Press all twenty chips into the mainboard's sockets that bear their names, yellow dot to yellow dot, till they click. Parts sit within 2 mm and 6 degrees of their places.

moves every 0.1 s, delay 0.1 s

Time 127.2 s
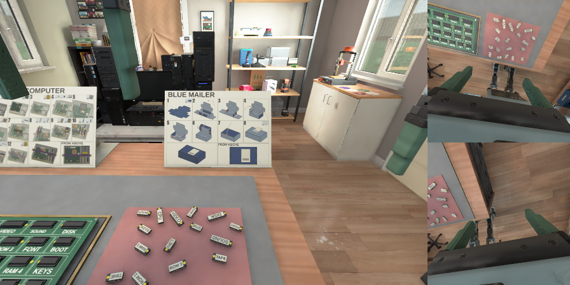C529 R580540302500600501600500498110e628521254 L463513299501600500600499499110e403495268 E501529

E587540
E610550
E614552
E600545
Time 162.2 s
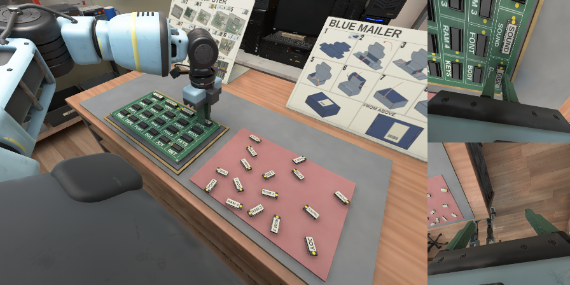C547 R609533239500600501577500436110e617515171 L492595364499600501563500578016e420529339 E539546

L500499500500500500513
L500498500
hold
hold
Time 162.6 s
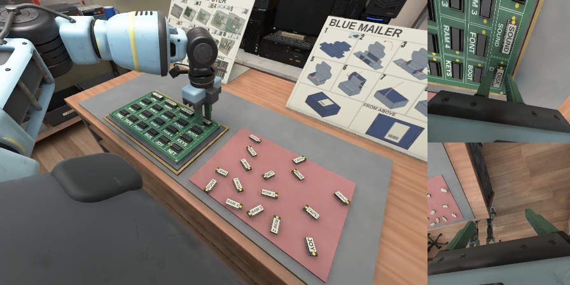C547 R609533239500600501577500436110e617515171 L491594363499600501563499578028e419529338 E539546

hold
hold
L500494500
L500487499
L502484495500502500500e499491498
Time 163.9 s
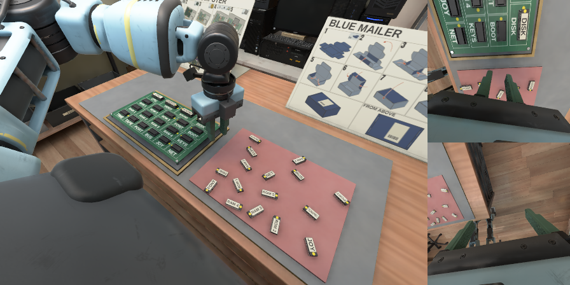C547 R609534239500600501577500436110e617515171 L503586335500600501583500555028e425522339 E539546

L521510449499516500500
L518513454499514500500
L515514462499512500500
L511511474499508500500
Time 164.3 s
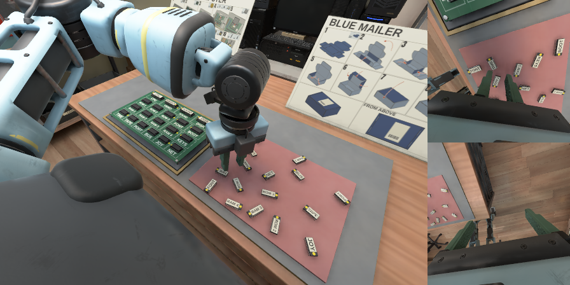C547 R609533239500600501577500436110e617515171 L511590314500600500594500535028e439520340 E539546

L506507485500505500500
L503504493
hold
hold
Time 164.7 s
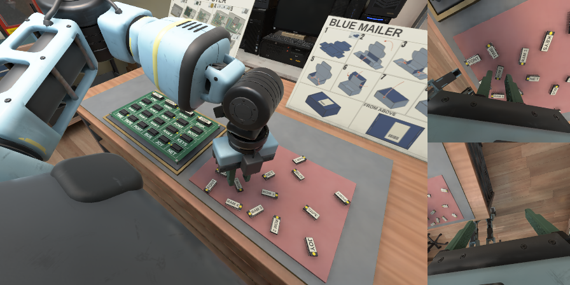C547 R609533239500600501577500436110e617515171 L514593308500600500596500529028e446521340 E539546

hold
L500505500
L500510500499500499500e501502500
L500511500
L500509501
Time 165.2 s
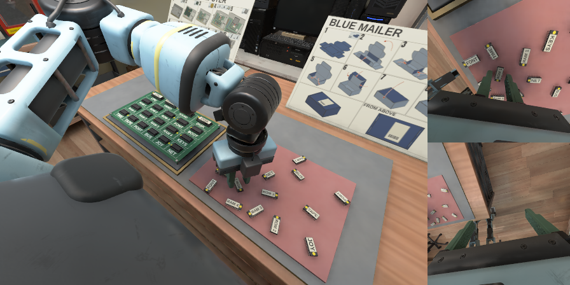C547 R609533239500600501577500436110e617515171 L514595308500600499596500529028e446522340 E539546

L500507500
L500504500500499500481
L500501500
hold
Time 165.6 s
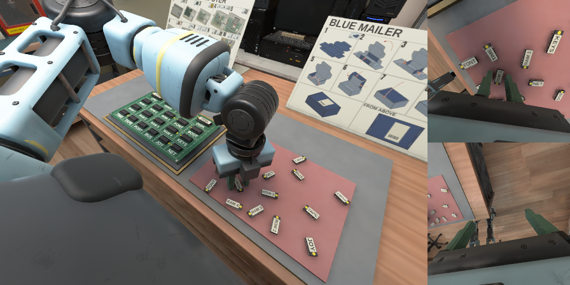C547 R609533239500600501577500436110e617515171 L514598308501600499596500529021e446523340 E539546

hold
L500498500
L500492500500500500493
L499485501500501500500
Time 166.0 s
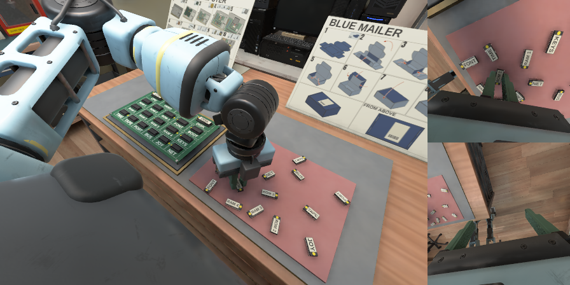C547 R609533239500600501577500436110e617515171 L514597308501600499596500529015e446523340 E539546

L496481504500504500500
L491480509500508500500
L484483518500516500500
L476488526500524500500
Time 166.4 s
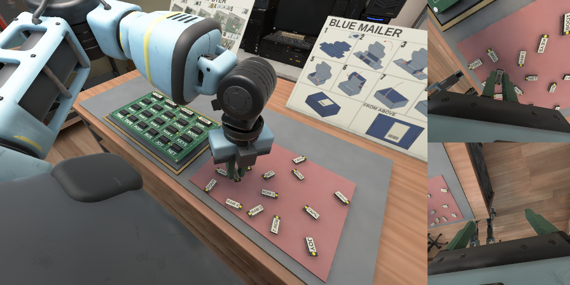C547 R609533239500600501577500436110e617515171 L512589311501600499598499520015e442520340 E539546

L468493535501531500500e456508497
L463496541501536500500e453511494
L461498543500538501500e452514492
L461500543500538501500e456515490
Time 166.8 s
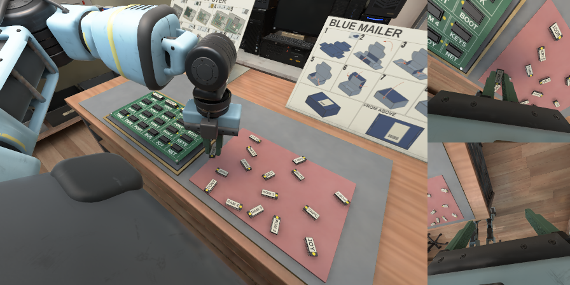C547 R609533239500600501577500436110e617515171 L497586327501600499596499473015e424524339 E539546

L462500543501538500500e462513488
L462500542501538500500e465512487
L463500542501538500500e469512487
L464500542501537500500e475510488
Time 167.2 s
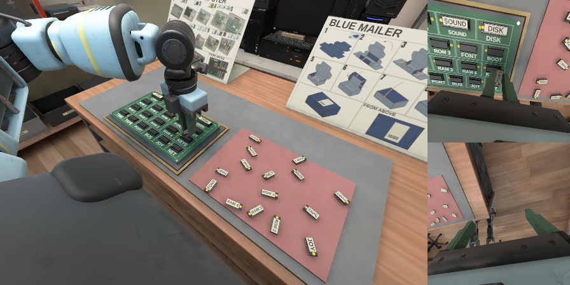C547 R609533239500600501577500436110e617515171 L480586345500600499567499426015e406530334 E539546

L463500541501537501500
L463500541501537501500
L463500542500537500500
L463500542500538500500
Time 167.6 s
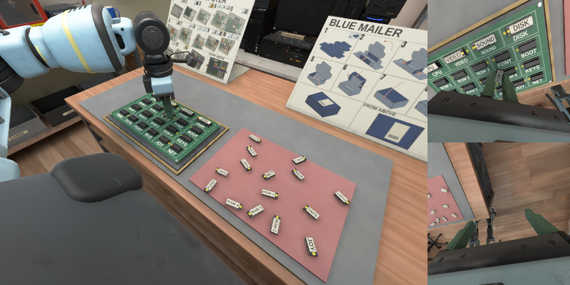C547 R609533239500600501577500436110e617515171 L464586363500600499519499402015e396534329 E539546

L463503542501538500500
L464505542501537500500
L466507540501535500500
L470509535501531500500e504498501
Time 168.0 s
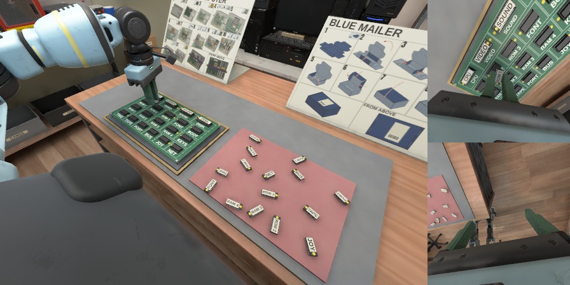C547 R609533239500600501577500436110e617515171 L447588381500600499465499406015e393537327 E539546

L477509527501524501500
L486507518501516501500
L493505509501509500500
hold
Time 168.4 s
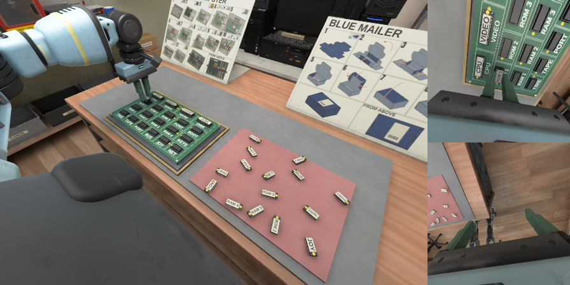C547 R609534239500600501577500436110e617515171 L438592391499600499438499421015e395537328 E539546

hold
L500500500
hold
L501501500
L502503500
L501505500
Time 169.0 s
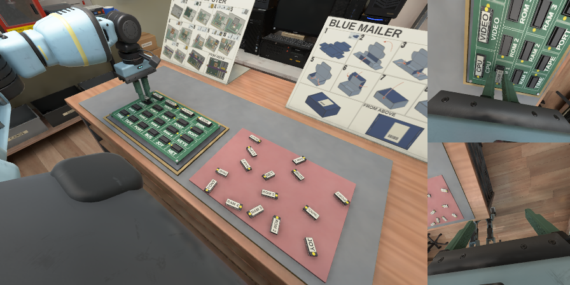C547 R609534239500600501577500436110e617515171 L438592392500600500437499422015e395537328 E539546

L500506500
L500508500
L500511500
L500514500
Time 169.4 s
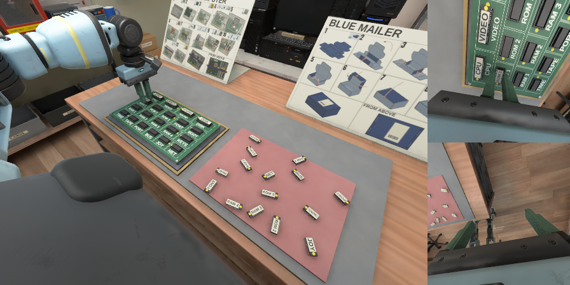C547 R609534239500600501577500436110e617515171 L438594392500600500437499422015e395537328 E539546

L500517500
L500514500
L500506500
L500501500
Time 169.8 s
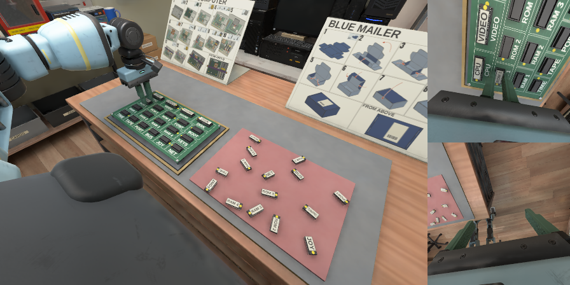C547 R609534239500600501577501436110e617515171 L438595392499600500437500422016e395538329 E539546

L500500500
L500500501500500500513
hold
hold
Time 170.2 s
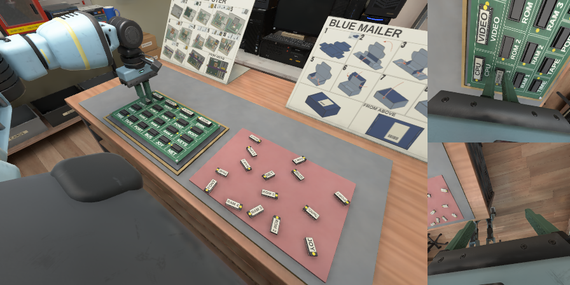C547 R609534239500600501577500436110e617515171 L438595391499600500437500422016e395538328 E539546

hold
hold
L500499499
hold
hold
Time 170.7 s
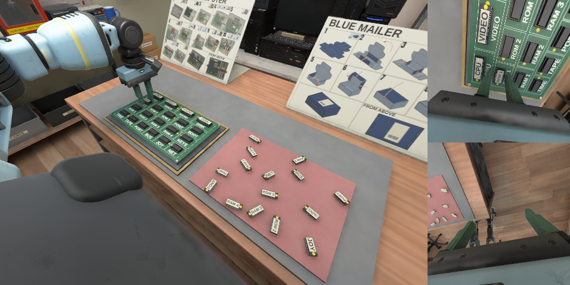C547 R609534239500600501577500436110e617515171 L438595392499600500437499422028e395538328 E539546

hold
L500494500
L501487500
L504483496500502501500
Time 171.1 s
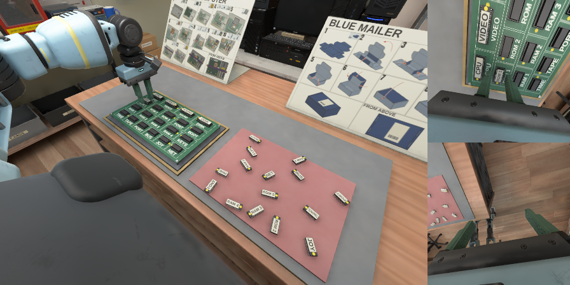C547 R609534239500600501577500436110e617515171 L438593391499600500437500422028e395538328 E539546

L508484490500504501500
L516487481500507500500
L524491471500510500500
L532495463500513500500
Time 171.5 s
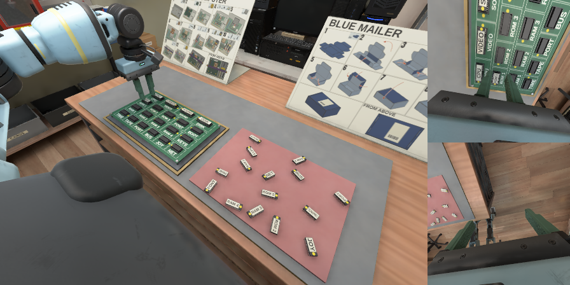C547 R609534239500600501577500436110e617515171 L444587386499600500431499427028e394537328 E539546

L537497457499515500500e500496499
L539500454499516500500e503495501
L540500453499516500500e507494504
L539501454499516500500e511495507
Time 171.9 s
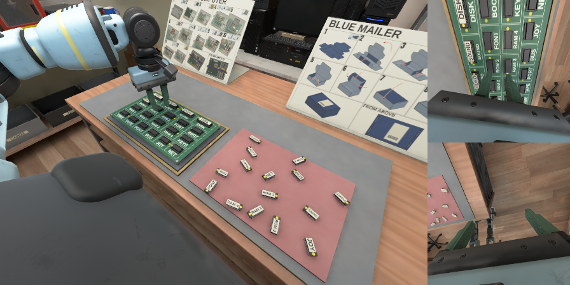C547 R609534239500600501577500436110e617515171 L460586367499600500417499444028e394535327 E539546

L539500454499516499500e515494509
L540501454499516499500e520491511
L540500454499516500500e525489513
L539500454499516500500e531489514
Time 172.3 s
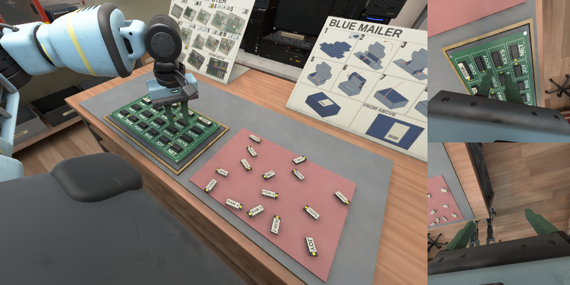C547 R609533239500600501577500436110e617515171 L477586347500600500406500466028e400533331 E539546

L540500454499516500500e534487514
L539500455500516499500
L539501455500516499500
L539500454499516500500
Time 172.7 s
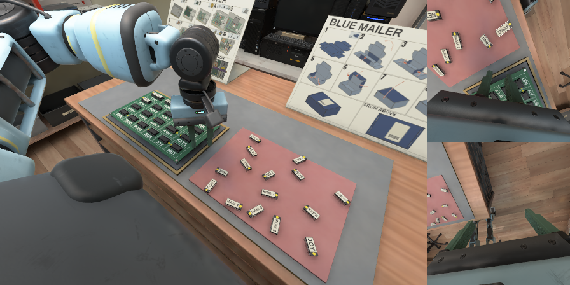C547 R609533239500600501577500436110e617515171 L494585327500600500401500489028e416527337 E539546

L540500455499516500500e554486507
L540501455500516499500e556487503
L539502455500516499500e558491499
L539506455499516500500e560496496
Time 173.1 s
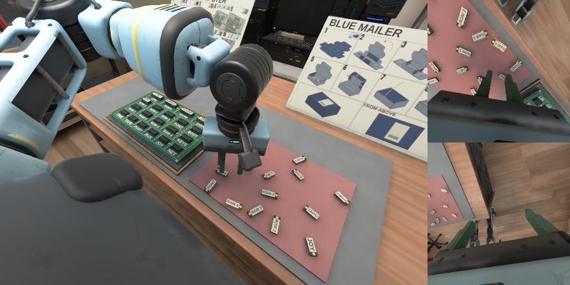C547 R609533239500600501577500436110e617515171 L512586308500600500401500514028e439521340 E539546

L539509457499515500500e561499491
L535512461499513499500e553502489
L528513467500511499500
L519511478500508499500
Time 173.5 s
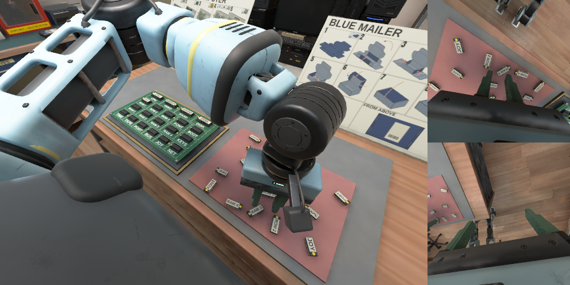C547 R609533239500600501577500436110e617515171 L527590290500600499406500534028e464521336 E539546

L512508487500505499500
L505504495
hold
hold
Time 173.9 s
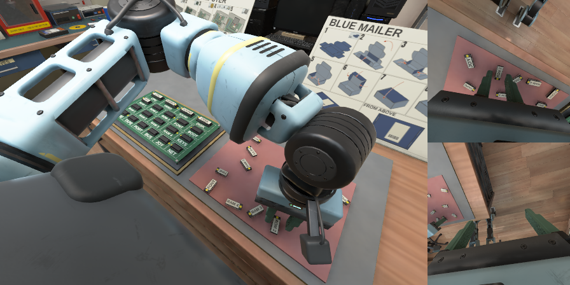C547 R609533239500600501577500436110e617515171 L532593284501600499408501540028e474523334 E539546

L500500500
L500501500
L500505500500501500500
L500509501
L500511500
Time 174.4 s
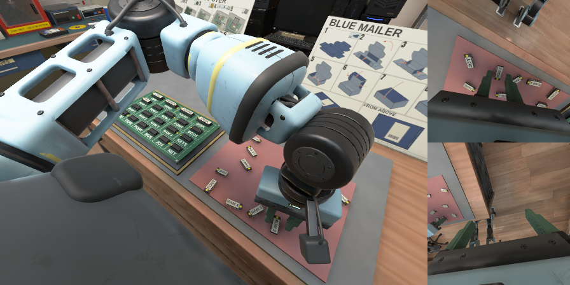C547 R609533239500600501577500436110e617515171 L532594284501600499409501541028e474523334 E539546

L500510500
L500506500
L500503500500500501481
hold
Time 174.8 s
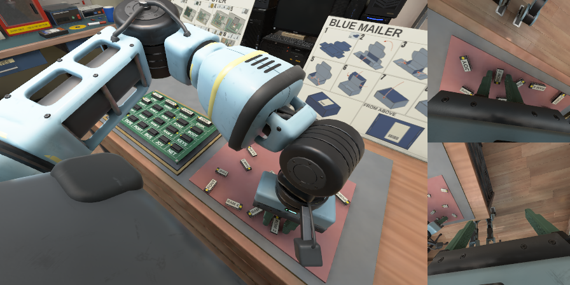C547 R609533239500600501577500436110e617515171 L532597284501600499409501541028e474526334 E539546

L500500500500500500500
hold
L500499500
L500492500500500500493
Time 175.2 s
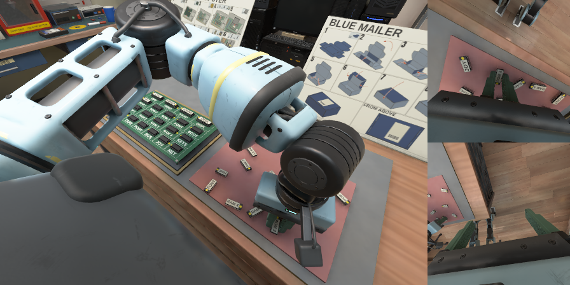C547 R609533239500600501577500436110e617515171 L532598284500600499409500541015e475526334 E539546

L499485501
L496481504500498500500e491488501
L492480510500496500500e485486502
L484483519500493500500
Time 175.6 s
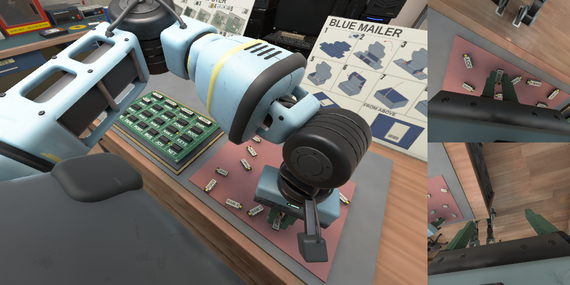C547 R609533239500600501577500436110e617515171 L531593285500600499408501540015e473523334 E539546

L476488528500489501500
L469492537500486500500
L464496543500483500500e444502510
L462499545500482501500e443502506
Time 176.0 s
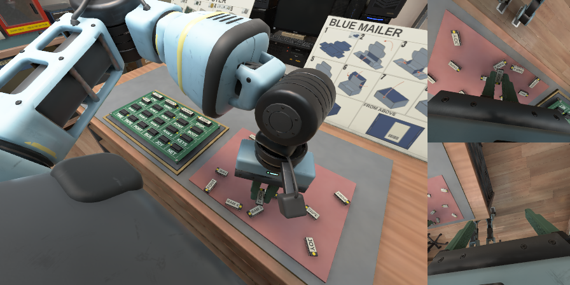C547 R609533239500600501577500436110e617515171 L521586297500600499403501526015e457521338 E539546

L462500545500482501500
L463500545500483501500
L463500546501483500500
L463500546501483500500e450510492
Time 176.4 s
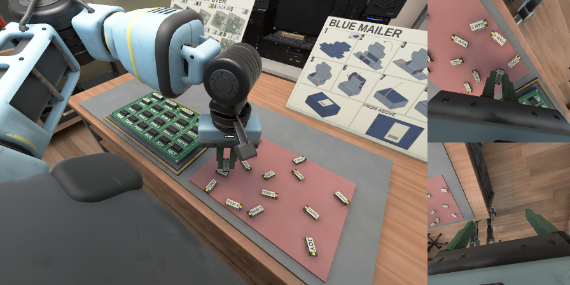C547 R609534239500600501577500436110e617515171 L505586317500600499400500499015e432524340 E539546

L462500546500482501500e455508489
L463499545500482501500e459509488
L463500545501482500500e465513488
L463499546501482500500e468510487
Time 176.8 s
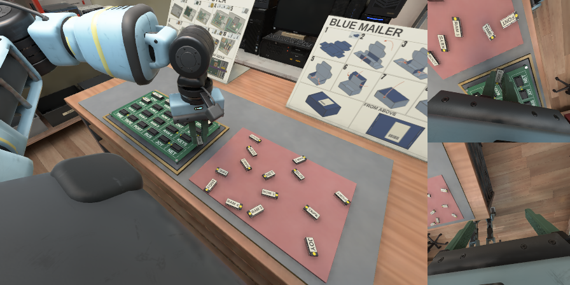C547 R609533239500600501577500436110e617515171 L488586336500600499404499473015e411528336 E539547

L462501546500483501500
L463500546500483501500
L464500546501482500500
L463503546501482500500
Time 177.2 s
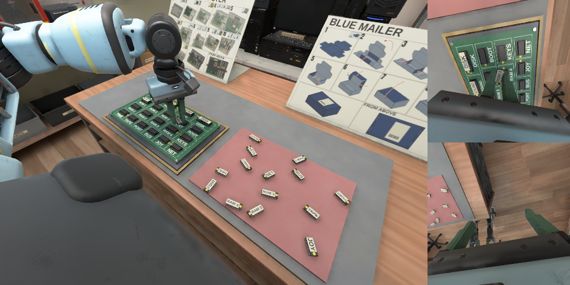C547 R609533239500600501577500436110e617515171 L472586356500600499414499448015e400533331 E539546

L463507545501483501500
L468509540501485501500e496501497
L474509533501487500500
L482508524501491500500
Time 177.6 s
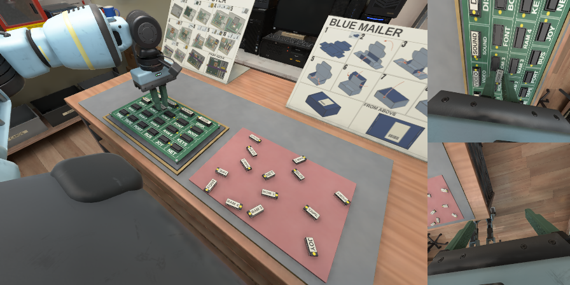C547 R609533239500600501577500436110e617515171 L456589375499600499430499429015e396535328 E539547

L489506514500495500500
L496503507
hold
hold
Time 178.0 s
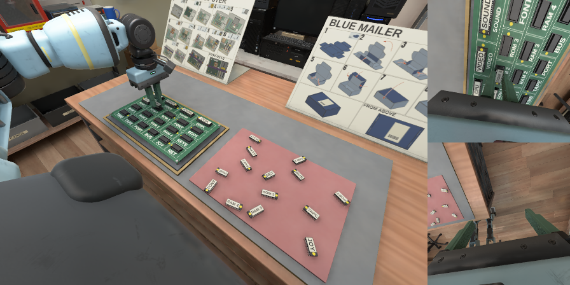C547 R609533239500600501577500436110e617515171 L450592382499600499437499422015e396536329 E539546

hold
hold
L500501499
L500502499
L500505499
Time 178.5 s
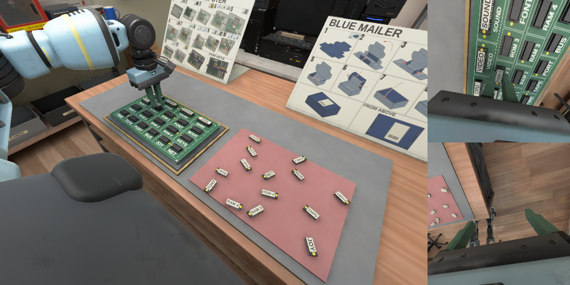C547 R609533239500600501577500436110e617515171 L450592382499600499437499423015e396536329 E539546

L500507499
L500511500
L500513500
L500515500
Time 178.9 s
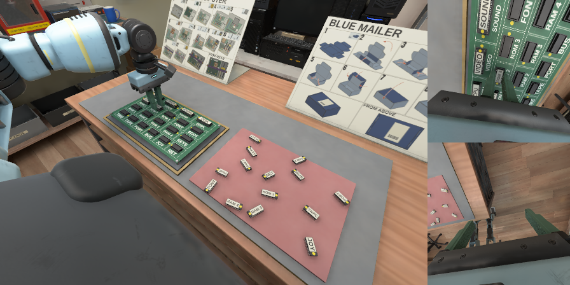C547 R609533239500600501577500436110e617515171 L450594382500600500437499422015e396537329 E539546

L500517500499499500500
L500510500
L500502500499500500500
L500500500
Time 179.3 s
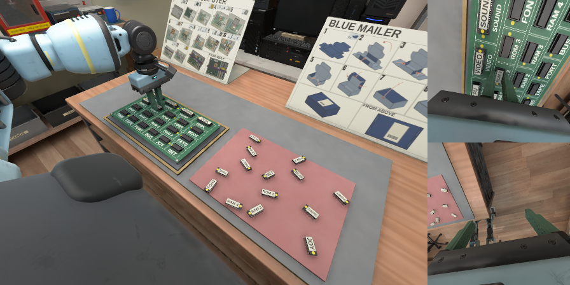C547 R609534239500600501577500436110e617515171 L450595382499600500437500422015e396537329 E539546

L500499500500500500513
hold
hold
hold
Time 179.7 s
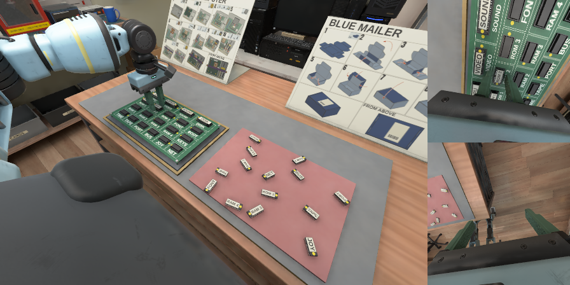C547 R609533239500600501577500436110e617515171 L450595382499600500437499422028e395537328 E539546

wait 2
L500493500
L501486499
L504483496500499500500
L509485491
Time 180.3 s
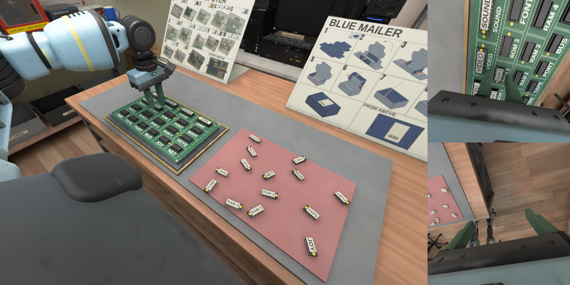C547 R609533239500600501577500436110e617515171 L450592382500600500437499422028e395537328 E539546

L517488483500498500500
L526491474500497500500e504493501
L534495466499495500500
L540498460499494500500
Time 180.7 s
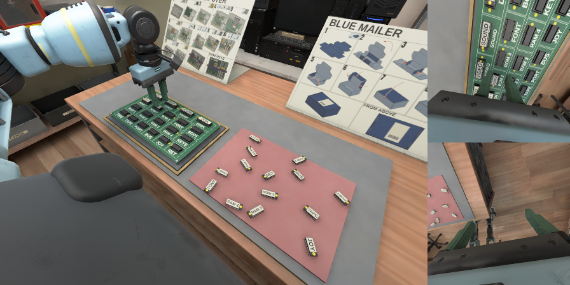C547 R609533239500600501577500436110e617515171 L458586375500600500440500420028e396535329 E539546

L542500458500495500500
L542500458500495500500e521489510
L542501458499494500500
L542500458499494500500
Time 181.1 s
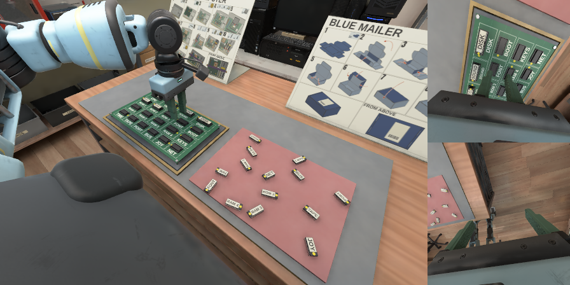C547 R609533239500600501577500436110e617515171 L476585357500600500446500416028e403531332 E539546

L543500458499494500500
L543500458500494499500e538487511
L542501459500495499500
L542500459500495500500
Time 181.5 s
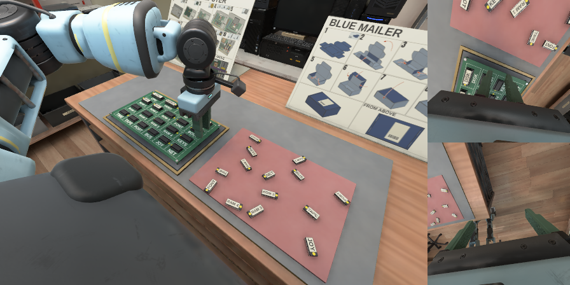C547 R609533239500600501577500436110e617515171 L494586339500600500454500411028e418526337 E539546

L542501459499494500500
L543502459499494499500e551488502
L543505459500494500500
L541508460500494500500
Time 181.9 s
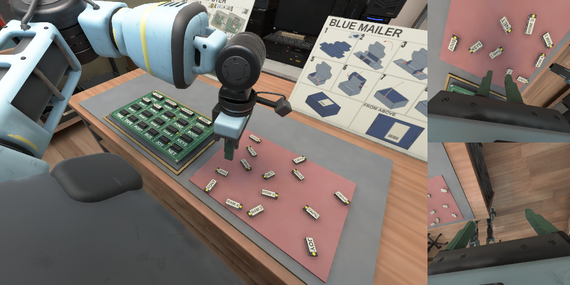C547 R609533239500600501577500436110e617515171 L513586321500600499461499408028e439522340 E539546

L537513463500495499500
L530514470500496499500e541501493
L521511480
L513507488499499500500
